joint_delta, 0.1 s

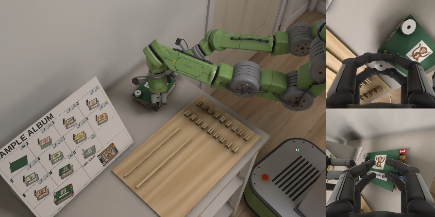R joints -46 52 -2 43 40 -47 114, 577 423 70, 33 77 -54, 50 -63 -60, 22, tips 18 -19 147, 18 19 146, -18 18 146, -18 -19 146. L joints 37 17 64 25 50 -135 160, 498 518 61, 0 1 -100, 84 -55 -1, 0, tips 18 7 130, 18 -4 130, -18 -5 131, -18 6 131. Torso joints 625. Base. Camera -231 1064 1236, 47 -37 -80, -63 -78 -1

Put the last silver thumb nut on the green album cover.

R500506487492503511489499t500500500i500500500m500517503r500500500 L489499522467486524513501t500497498i500505497m500507496r500493496 T501 B500500500
